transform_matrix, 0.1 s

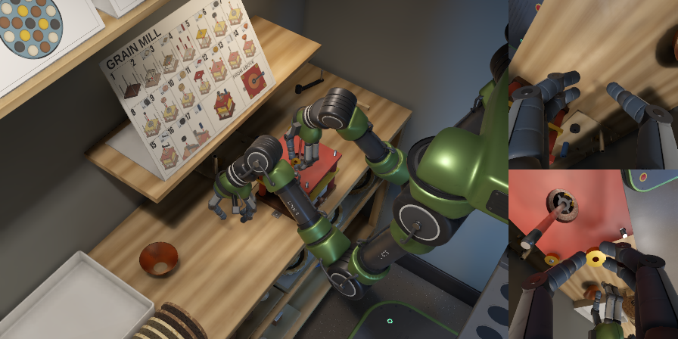R 482 43 214, 9 17 -98, -95 33 -3, 16, tips 0 -16 145, 12 16 146, -12 19 147. L 538 238 141, 0 0 -100, 79 61 0, 33, tips 0 26 146, 12 -25 147, -12 -24 147. Base. Camera -57 991 1427, 38 -53 -76, -81 -59 1
right matrix: -0.315 -0.945 0.085 0.482 -0.930 0.325 0.171 0.043 -0.189 -0.025 -0.982 0.214; gripper: 0.016; thumb: 0.000 -0.016 0.145; index: 0.012 0.016 0.146; middle: -0.012 0.019 0.147
left matrix: -0.613 0.790 0.000 0.538 0.790 0.613 -0.001 0.238 0.000 0.000 -1.000 0.141; gripper: 0.033; thumb: 0.000 0.026 0.146; index: 0.012 -0.025 0.147; middle: -0.012 -0.024 0.147
base: 0.000 0.000 0.000

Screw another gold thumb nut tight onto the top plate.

right matrix: -0.044 -0.999 0.002 0.443 -0.987 0.043 0.157 0.053 -0.157 0.005 -0.988 0.201; gripper: 0.002; thumb: 0.000 -0.003 0.139; index: 0.012 0.006 0.143; middle: -0.012 0.005 0.142
left matrix: -0.613 0.790 0.001 0.538 0.790 0.613 0.000 0.238 0.000 0.001 -1.000 0.141; thumb: 0.000 0.025 0.145; index: 0.012 -0.024 0.147
